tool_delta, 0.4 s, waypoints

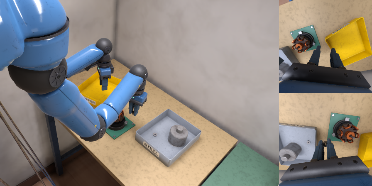R 53 803 845, -1 100 1, -89 -1 46, 15. L -106 772 988, -1 100 0, -33 -1 94, 34. Base. Camera 1810, 6 63 77, 99 -10 0

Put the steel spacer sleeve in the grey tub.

R504420560501500520486 L481443504501499535500 B500500500
